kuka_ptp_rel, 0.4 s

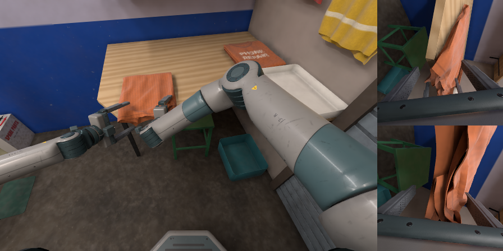R joints 85 -9 -127 88 -154 90 32, 707 88 777, 90 -15 -42, 43 8 90, 123. L joints 35 65 -64 120 -6 -27 -3, 638 268 807, 83 -42 -36, 43 8 90, 109. Torso joints 629. Base. Head 0 50. Camera 132 3 1350, 64 0 -77, 0 -100 0

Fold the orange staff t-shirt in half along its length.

R: PTP_REL {A1 0.38, A2 0.21, A3 0.19, A4 2.62, A5 0.23, A6 2.08, A7 0.78}
R: GRIP(107.1)
L: PTP_REL {A1 0.12, A2 0.12, A3 -0.06, A4 0.47, A5 0.28, A6 -0.38, A7 -0.07}
L: GRIP(98.0)
